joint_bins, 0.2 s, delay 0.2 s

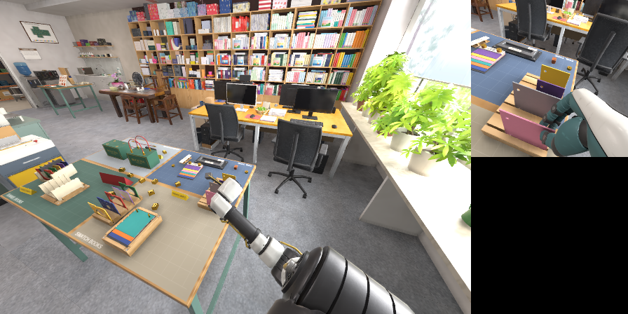R joints 7 26 104 -1 -78 81, 495 -421 122, 39 18 -90, 38 -92 -2, 0, tips 15 38 124, 24 52 126, 6 53 125, -10 40 64, -21 39 58. Torso joints 428. Base. Head -46 32. Camera 55 -69 712, 59 -60 -54, -72 -70 0

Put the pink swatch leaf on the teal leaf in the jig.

132 132 135 132 117 127 0 128 128 128 128 128 128 128 128 128 128 129 127 128 129 127 128 128 128 128 128 128
